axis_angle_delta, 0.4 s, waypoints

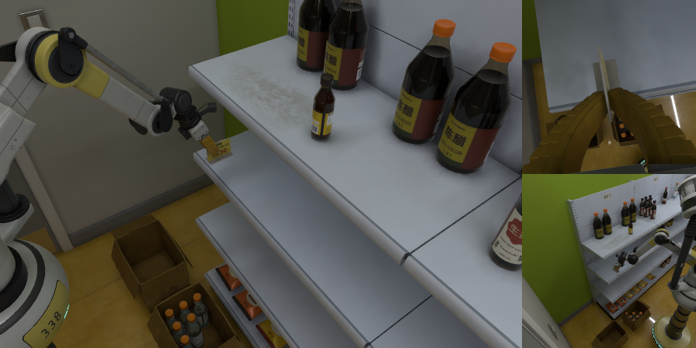R 347 666 1022, 29 29 -91, 70 -71 0, 0. Camera 697 -390 1946, -13 72 -68, 98 18 0

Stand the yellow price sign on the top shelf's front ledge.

position: -0.4 -8.2 12.2; gripper: 0.0
